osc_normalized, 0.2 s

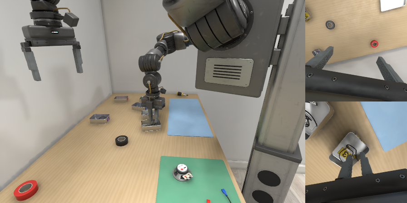R 380 59 54, -1 0 -100, -99 -16 1, 20. L 448 427 354, 0 0 -100, 0 100 0, 110. Base. Camera -38 641 433, 55 -75 -36, -81 -58 -3

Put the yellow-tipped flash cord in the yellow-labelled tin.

[-0.002, 0.000, -0.013, 0.000, 0.000, 0.000, 0.69, 0.000, 0.000, 0.000, 0.000, 0.000, 0.000, -1.00, 0.000, 0.000, 0.000]
